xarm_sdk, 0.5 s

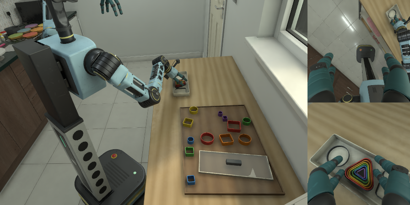R 617 -189 38, 60 -22 -77, -34 -94 0, 71, tips 19 -44 131, 19 44 131, -19 43 131, -19 -43 131. L 437 168 477, 0 0 -100, 0 -100 0, 112, tips 19 66 131, 19 -66 131, -19 -66 131, -19 66 131. Base. Camera -335 -932 775, 54 59 -60, 68 -73 -10
right.set_servo_cartesian([616.5, -188.6, 38.0, 179.9, -39.8, -19.7])
right.set_gripper_position(542)
right.move_thumb(18.6, -43.9, 131.1)
right.move_index(18.6, 43.6, 131.1)
right.move_middle(-18.6, 43.4, 130.9)
right.move_ring(-18.6, -43.2, 130.9)
left.set_servo_cartesian([437.3, 168.5, 477.1, 180.0, 0.1, 0.0])
left.set_gripper_position(850)
left.move_thumb(18.6, 66.1, 131.0)
left.move_index(18.6, -66.1, 131.0)
left.move_middle(-18.6, -66.1, 131.0)
left.move_ring(-18.6, 66.1, 131.0)
base.move(0.0, 0.0, 0.0)

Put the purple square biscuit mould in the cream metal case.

right.set_servo_cartesian([604.9, -219.5, 79.2, 179.9, -39.8, -16.4])
right.set_gripper_position(544)
right.move_thumb(18.6, -44.4, 131.1)
right.move_index(18.6, 43.9, 131.1)
right.move_middle(-18.6, 43.7, 130.8)
right.move_ring(-18.6, -43.7, 130.8)
left.set_servo_cartesian([437.5, 168.5, 477.0, 180.0, 0.1, 0.0])
